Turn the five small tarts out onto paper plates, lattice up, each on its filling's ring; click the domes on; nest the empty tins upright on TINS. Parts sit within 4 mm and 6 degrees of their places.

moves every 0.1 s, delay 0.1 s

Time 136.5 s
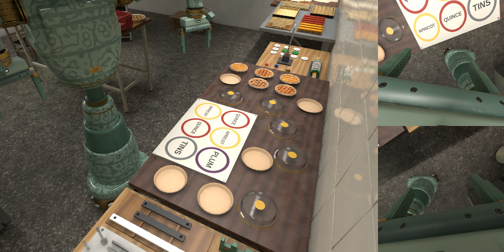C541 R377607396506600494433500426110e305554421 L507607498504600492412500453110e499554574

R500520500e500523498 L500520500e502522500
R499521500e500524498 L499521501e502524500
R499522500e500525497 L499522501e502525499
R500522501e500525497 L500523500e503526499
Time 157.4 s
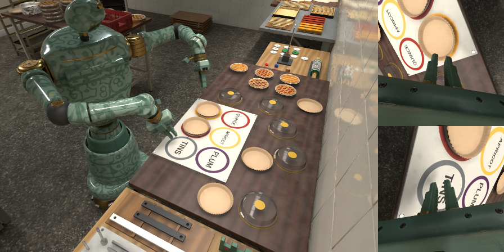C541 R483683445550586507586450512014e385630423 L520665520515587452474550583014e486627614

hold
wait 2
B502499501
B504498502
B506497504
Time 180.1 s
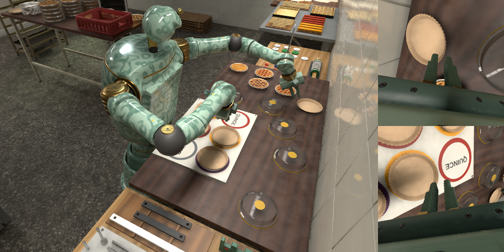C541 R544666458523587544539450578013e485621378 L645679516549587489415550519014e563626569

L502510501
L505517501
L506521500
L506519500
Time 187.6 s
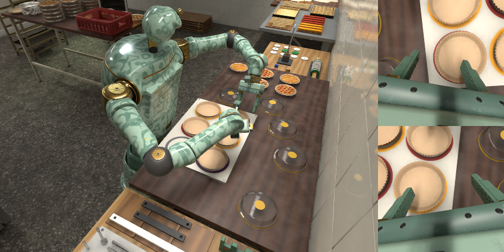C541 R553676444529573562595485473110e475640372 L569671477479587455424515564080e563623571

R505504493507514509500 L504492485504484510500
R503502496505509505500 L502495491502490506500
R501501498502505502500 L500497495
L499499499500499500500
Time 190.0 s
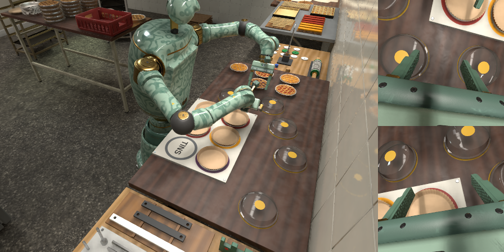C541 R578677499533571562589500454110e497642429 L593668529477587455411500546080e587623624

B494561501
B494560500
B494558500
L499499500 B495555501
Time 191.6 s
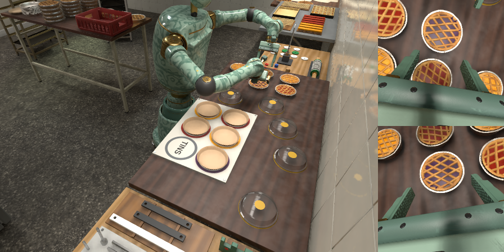C541 R600678556533571563589500454110e520642486 L616668586477587455411500546080e609623681

hold
R500506501 L499508499
R501513502 L499517497
R502521504 L498528496
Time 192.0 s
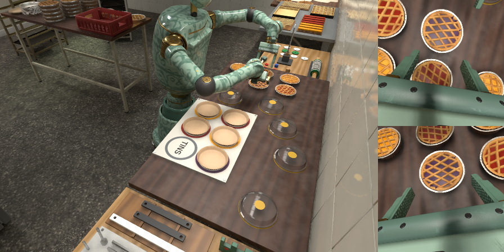C541 R601680556533571563589500454110e520644486 L615672585477587456411500546080e609624680

R503527505 L498535495
R503527506 L498537494
R504522508 L497533493
R505515510500501500500 L496525492500500500500
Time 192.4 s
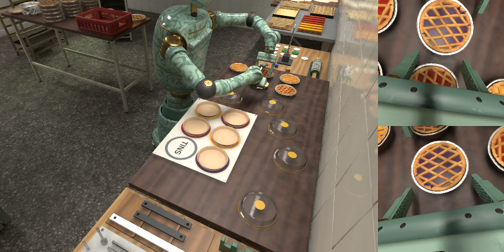C541 R602691559533571563589500454110e521649489 L615687582477587455411500546080e610632677

R504509511 L495517491
R503503508 L495509492
R503502506 L497503495
L499501498
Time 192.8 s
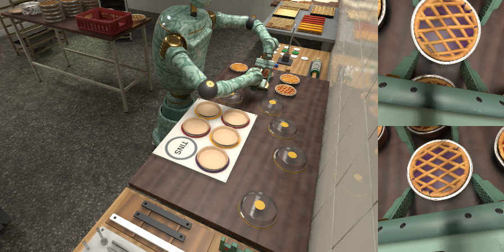C541 R603693562532571563589500454110e523650491 L613692579477587456411500546080e610634674

R502502504
hold
R501501503500501499500
hold
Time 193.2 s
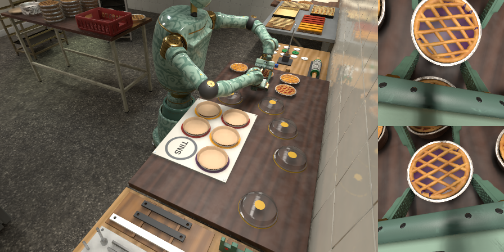C541 R604694562531571563589501455110e524650492 L613692579477587455411500546080e610635674

R501501502
hold
R501500502
R502498503
R502495504
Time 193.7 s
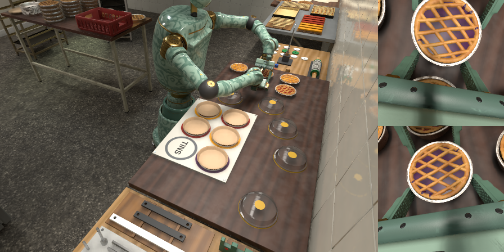C541 R604693563532571563589501454110e524651492 L613692579477587455411500546080e610634674

R501491504
R501489504
R501490504
R502491505
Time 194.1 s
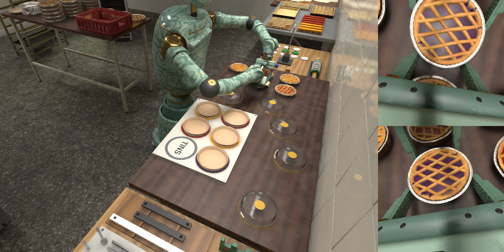C541 R605690564533571563589500454110e525649492 L613692579477587456411500546080e610634674

R503491507
R503492508
R504494509
R504497509
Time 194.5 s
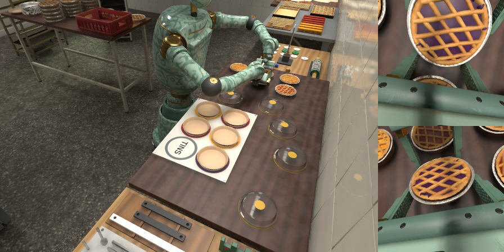C541 R606687567533571563589500454110e528647494 L613692579477587456411500546080e610634674

R504499510
R504501510
R504502509
R503503508
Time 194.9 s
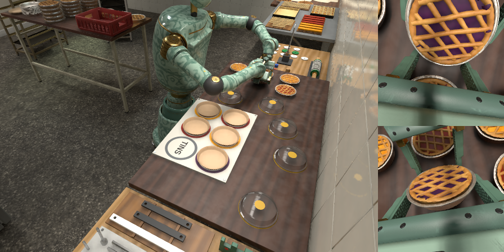C541 R608687571533571562589500454110e530647496 L613692579477587456411500546080e610634674

R502503506
R501503504500500500497
hold
hold
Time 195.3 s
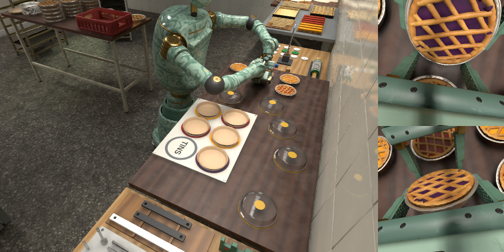C541 R609687572533571562589499453109e531648497 L613692579477587456411500546080e610634674

R499500501500500501496
R499500501500500501509
hold
hold
hold
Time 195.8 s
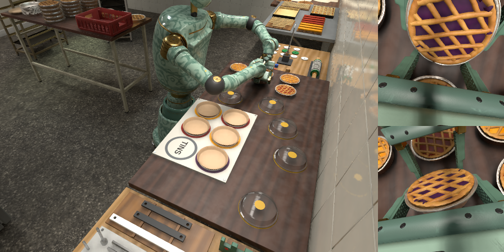C541 R609688572533571562588500453108e531648497 L613692579477587456411500546080e610634674

hold
R499497500500499500504 L501496503
R499493499501499499500 L503493507
R498485497503500498500 L506489513500500501500
R498478494507500496506 L507485517500499503504
R498470489513500494500 L507482515499496508500
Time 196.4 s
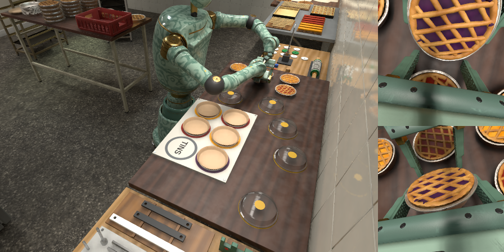C541 R609683571534568565589500454107e529648495 L615689583476586455411499546080e609632678

R498465486519500491500 L505481511499493513500
R498461483525499487500 L501482504499490519500
R498459481528499485500 L498483498499488524500
R498462481527500486500 L496483493498487527500
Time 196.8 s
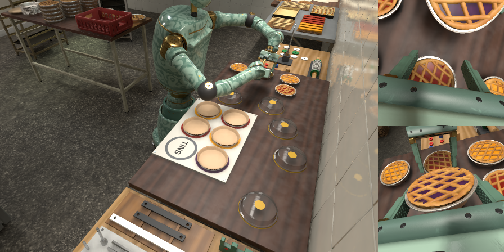C541 R608668565542540582589500455107e518657491 L617681586463579451409478535084e609633680

R499468483523500489500 L496483491498486528500
R499476488517500492500 L496482490498485529500
R499484493512500494500 L496482490497485529500
R499492497 L497482490497486528500
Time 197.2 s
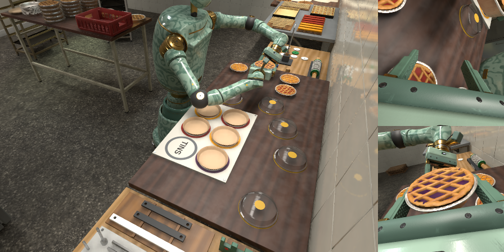C541 R608655559545507589589500455107e514666494 L615673582445557439421441517084e609638679

R499498500502500499500 L498482490498486528500e497511502
L498482490498485529500e497511504
L499482490498485529500
L499482490497485528500
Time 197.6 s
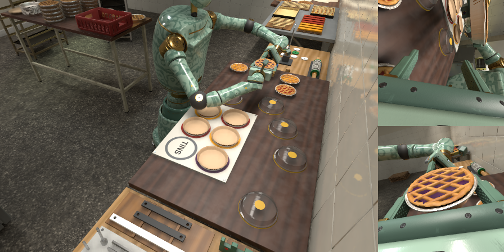C541 R608654559545503589589500455107e513667494 L614665578441530425451413504084e607643680

R499499500 L500482491497486527500
L501484492498487525500
L501487493498489521500
L500491496499492514500
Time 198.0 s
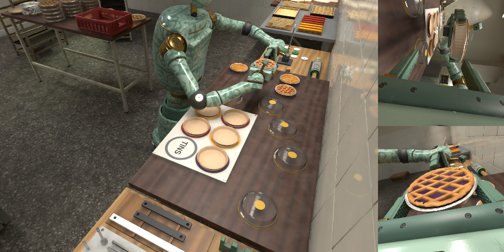C541 R607654559545503589589500455106e513667494 L615658574450506414488401500084e604649684

L500494498499495509500
hold
hold
L499500500500500500500
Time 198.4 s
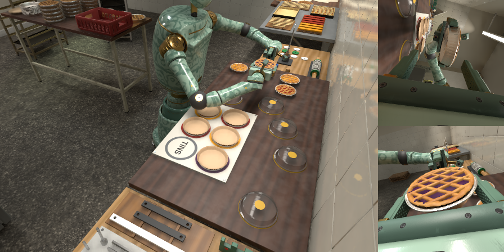C541 R607654559545503589589500455106e513667494 L615656573455500411500400500084e604650685

hold
R499499500500500500505
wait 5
R500499501500500500509 L497499496
R500499501499500500500 L495499490
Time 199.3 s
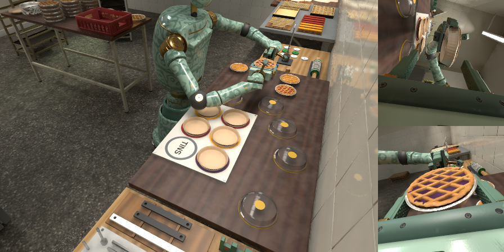C541 R607654559545503589589500455106e513667494 L615656572455500411500400500084e604650685

R499499500499500501500 L491500483
R499499500499500501500 L488501477
R499499500499500501500 L486500473
R499499500499500501500 L486500471
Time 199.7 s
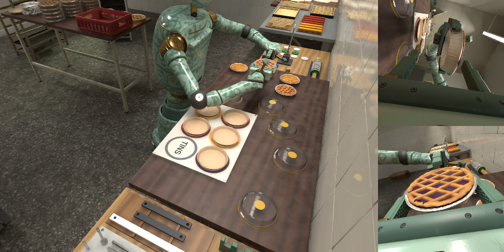C541 R607654559545505589589501455107e514666493 L610657563455500411500400500084e605652678

R499499500499500500500 L487501473
L489502478
L492502485
L494503491
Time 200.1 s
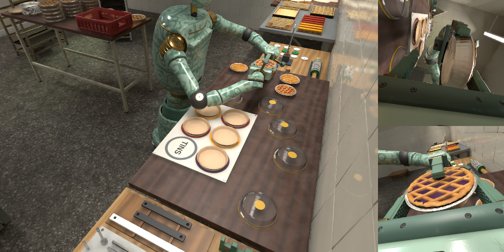C541 R607654559545506589589500455107e514666493 L605657553455500411500400500084e606654671

L497503496
L498502499
R500499501501500502500 L498502500501500503500
R500499501503500506500 L498501501503500506500
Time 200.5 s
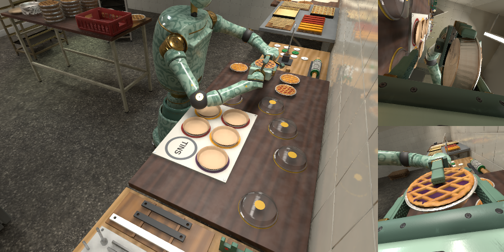C541 R607655559545507589589502455107e514666493 L604658552455499411502400500084e606654670

R499499501506500511500 L497500502506500510500e502492502
R498498501508500515500 L495499502508500516500
R498498501511500521500 L493498503511500522500
R499499501514499527500 L492497504514500527500
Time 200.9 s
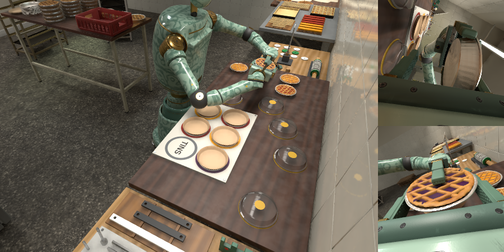C541 R607655559544506590585528456107e514664492 L603658553455500411525404488084e607652671

R499499501517499532500 L492495504516500532500
R498498501518500536500 L492493504517500536500
R498498501518500537500 L492492504518500538500
R498498501519500537500 L492490503518501538500
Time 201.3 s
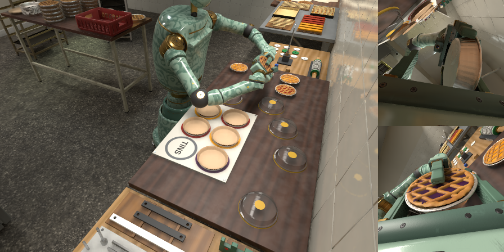C541 R607654559541504591557576471107e515662491 L599656554455500411568435466084e608646674

R499498501519500538500 L495490503518500538500
R498498501519499538500 L496489502518500538500
R498498500519499537500 L498488501519500538500e505476499
R499498500519500537500 L499488500519500538500e505475498
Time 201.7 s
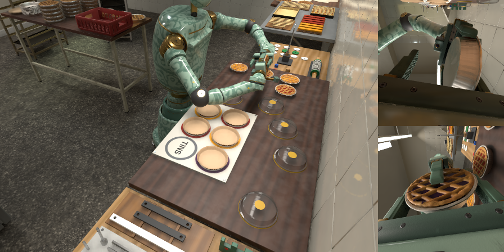C541 R606654559540500592505600498107e515660490 L598652555455500411589494455084e610637675

R500498500519500538500 L501488499518500538500
R499497501519499538500 L502488499518500538500
R499497501519499537500 L503489498518500538500
R500498500519499537500 L504490498518500538500
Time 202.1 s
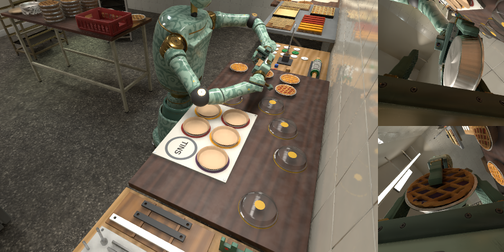C541 R606653559541496591451583525107e514658489 L599647555455500411574556463084e611628673

R500498500519499538500 L506491497518501538500
R501499499518500537500 L507492496518500537500
R500499499516500534500 L506493496516500534500
R500499500514499530500 L506494497514500530500
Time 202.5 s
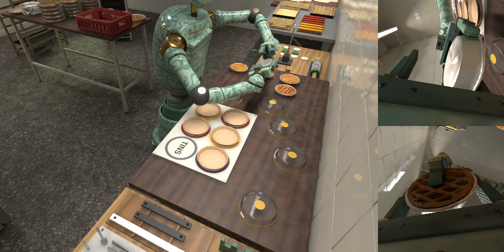C541 R607652559543494590417536543107e514655487 L602644553455500411532593484084e611620669

R501500500512499525500 L505496497511500524500
R500501500509500519500 L504497498509500519500
R500501500506500512500 L502498499506500513500
R499500500503500507500 L501498499503500508500
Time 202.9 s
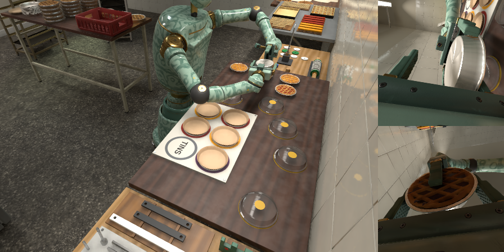C541 R607652559545493589411503545107e514653486 L604644552454501411503600499085e611617666

R500497500501500503500
R499493501
R499485501
R499479501500500500500
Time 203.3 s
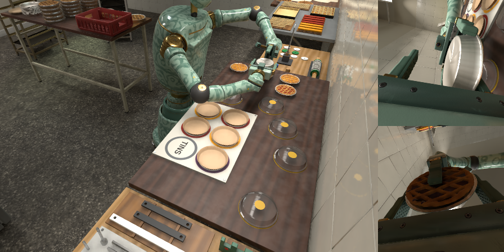C541 R607649559545494589411500545106e514650485 L604643552454500411500600500084e611617666

R499479501
R499484500
R499491500
hold
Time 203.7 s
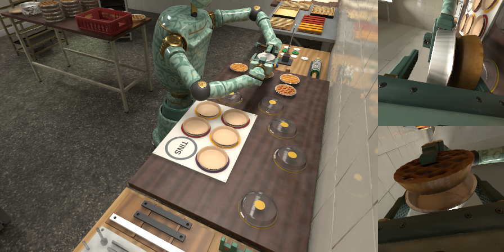C541 R607642559545494589411500545106e514647484 L604643552454500411500600500084e611617666

hold
hold
R495499491
R490499481 L499499500500500500497
R483500468 L499499500
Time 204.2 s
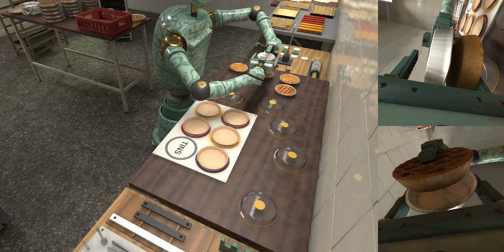C541 R606642556546494589411500546106e511646482 L605644552454500411500600500083e611617666

R478500458e471492486 L499499500500500500497
R476499453
R476499454 L499499500500500500497
R481500464498499497500
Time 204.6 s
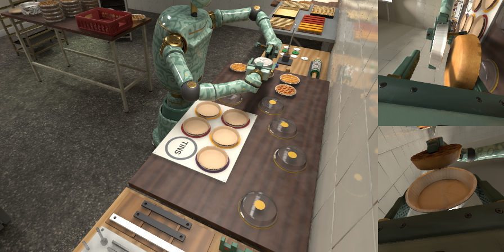C541 R596642538546494589411500546106e498643477 L604643552454500411500600500076e611617666

R488499475496500492500 L500499501500500500497
R494499488492501485500 L500499501
R497500497489502478500 L500499501500500500497
R499499500485502469500 L500500502
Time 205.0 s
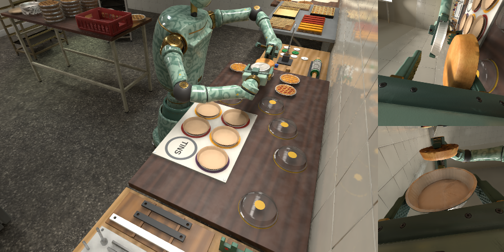C541 R592642529545494589413518546106e494644476 L604643552454500411500600500070e611617666

R500499500481503462500 L501501505500500500497
R500500501479504458500 L503502511
R499500502478503457500 L505502516500500500497
R500501503477503456500 L507503522
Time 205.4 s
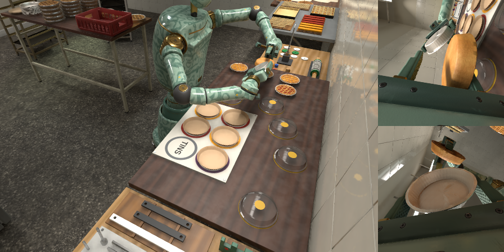C541 R592642529545494589442574535106e495649478 L606644555454500411500600500064e611617669

R501503504476503456500 L510504527500500500497
R503507509474502457500 L512506532
R505510514472502458500e507505503 L513507536500500500497e494500522
R507515519470500460500 L514508538e493500524
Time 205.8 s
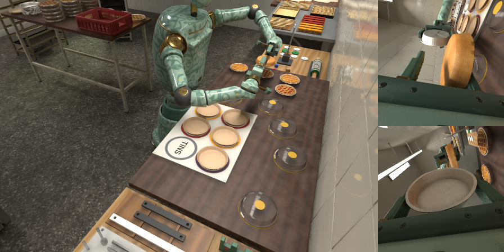C541 R593645532545499589502600500106e496653480 L611647567455500411500600500059e609617679

R509519523467498461500 L515507539500500500497e493506524
R511522528465495461500 L515507539e492511525
R512525532464493462500 L514508538500500500497e492509522
R512527533464490465500 L512507534
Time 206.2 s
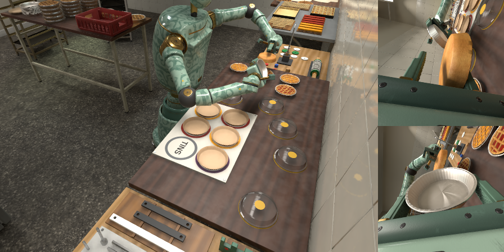C541 R597654543544517588558570458106e504654482 L618650584455500411500600500053e606620690

R512527533465489469500 L510505529500501500497
R513527533469489476500 L508504523e495509511
R512527533472489484500 L506504518500500500497
R512526532476492492500 L504503512
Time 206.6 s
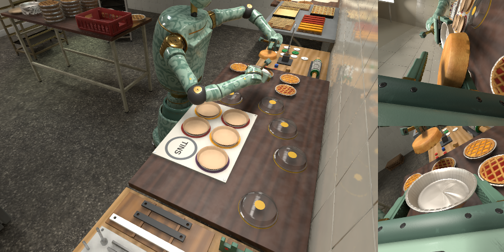C541 R603666557541542581585515449106e516651486 L622653596454500411500600500047e603623695

R511525530481495498500 L502501507500500500497
R510523527485497502500 L501500503
R509520524488499505500 L500499501500500500497
R506516519490501505500
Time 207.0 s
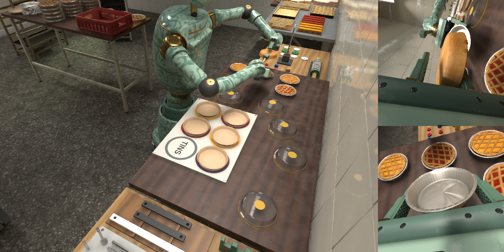C541 R608677569536562570589500455106e529646494 L624654598455500411500600501041e603623696

R504512514493501504500 L499499500499500500497
R503509509496500502500
R502508505497500501500 L500499499500500500497
R500509503
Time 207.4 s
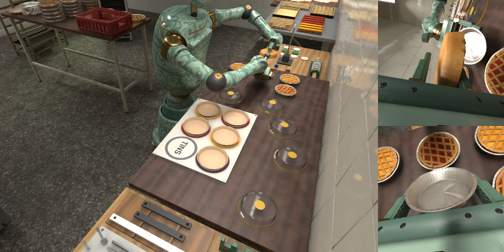C541 R611682575533570563589500454106e534644498 L623654598455500411500600500036e603623695

R500511502 L499499500500500500497
R499511501
R499508500500500500510 L499499501500500500497
R499504500
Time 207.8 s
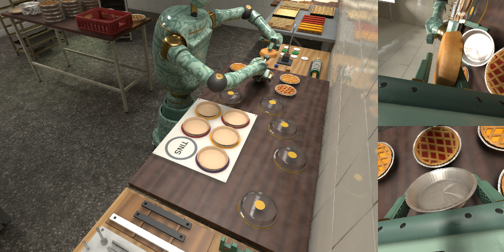C541 R611687575533571563589500454106e534646499 L624654598455500411500600500030e603623696

L499499500500500500497
hold
L499499500500500500497
hold
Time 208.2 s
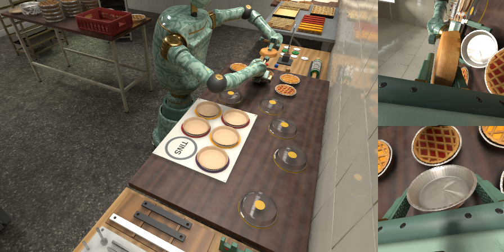C541 R611688575533571563589500454110e534647499 L623654598455500411500600500024e603623696

L500499500500500500497
R500499500
L499500500500500500497
hold
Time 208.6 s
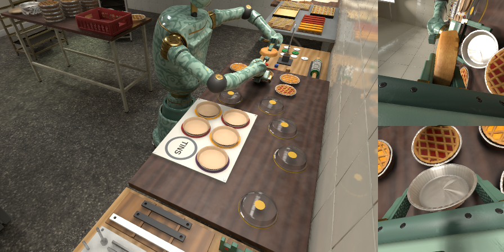C541 R611688575533571563589500454110e534647499 L624654598455500411500600500021e603623696

hold
R498501498498500501500 L500499500499500497497
R497503495496500502500 L500499500497500494500
R495505492492500504500 L499499500494500489500
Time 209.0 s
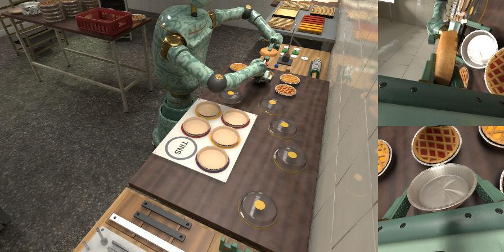C541 R610688575532572561589500454110e534645499 L624654598455500411503600499019e603624696

R494507490488500506500 L499499500491500483500
R493507491485500508500 L499499501488500475500
R494505491484500508500 L500499501485500468500
R496503493484500508500 L500499501483500464500
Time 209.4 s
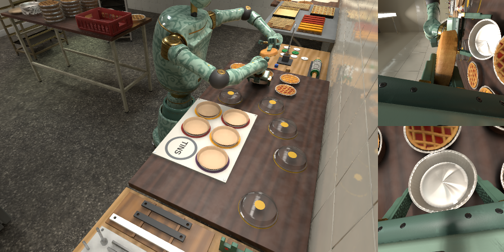C541 R608691570524585547589500454110e538637501 L623654598455500411532593483019e602626697

R496503494484500509500 L499499500481500461500
R496502496484500509500 L499499500480500459500
R497501496483500508500 L499499500480500458500e499505501
R497501496484500507500 L499499500480500458500
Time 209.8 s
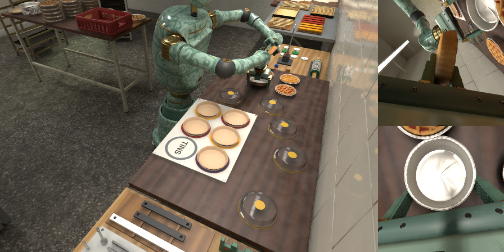C541 R607692568513596525589501454110e545627509 L623654598455500411576551461019e602630698

R497501496487500506500 L499499501480500458500
R497503495491500504500 L500499501480500459500
R496505494495500502500 L500499500480500459500
R495505493 L499499499480500458500
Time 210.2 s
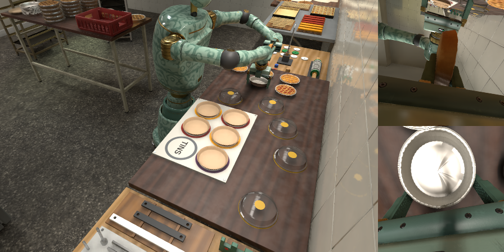C541 R606693565505600508589499454110e549623515 L624653598455500411588484455019e601633699

R495503492500500501500 L499499500480500458500
R496497492 L499499500480501459500e499504501
R496490493 L500499500480501459500
R496481495 L499499500481500461500
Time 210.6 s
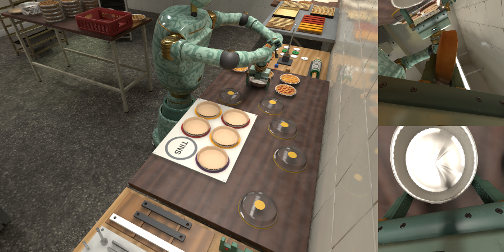C541 R604694562504600508589500454110e547623512 L623654598454500411558424470019e600636699

R497474497501500499500 L499499500482500464500
R502469506 L499499501485500469500
R507467515 L499500500488500476500
R508471519 L500500500492500484500
